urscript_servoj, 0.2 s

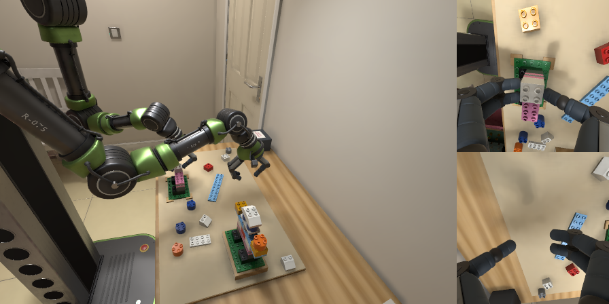R joints -18 20 88 -14 -70 -158, 627 -69 114, 0 0 -100, -100 5 0, 48, tips 0 -33 129, 12 32 131, -12 32 131. L joints -33 -12 120 -20 -79 -145, 384 62 82, -7 -1 -100, 100 5 -7, 29, tips 0 22 127, 12 -24 131, -12 -24 130. Torso joints 630. Base. Camera 409 -617 601, 21 81 -55, 97 -22 5
servoj([-0.3158, 0.3432, 1.5322, -0.2490, -1.2208, -2.7663]) # right
rq_move(158) # right
set_thumb([0.000, -0.033, 0.129]) # right
set_index([0.012, 0.032, 0.131]) # right
set_middle([-0.012, 0.032, 0.131]) # right
servoj([-0.5773, -0.2077, 2.1013, -0.3571, -1.3769, -2.5353]) # left
rq_move(196) # left
set_thumb([0.000, 0.022, 0.127]) # left
set_index([0.012, -0.024, 0.131]) # left
set_middle([-0.012, -0.024, 0.130]) # left
set_torso([0.630])
set_base([0.000, 0.000, 0.0000])

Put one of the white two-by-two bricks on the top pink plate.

rq_move(157) # right
set_thumb([0.000, -0.033, 0.130]) # right
servoj([-0.5687, -0.1858, 2.1492, -0.3570, -1.4457, -2.5522]) # left
rq_move(186) # left
set_thumb([0.000, 0.025, 0.127]) # left
set_index([0.012, -0.027, 0.131]) # left
set_middle([-0.012, -0.027, 0.130]) # left
set_base([0.000, 0.000, 0.0002])
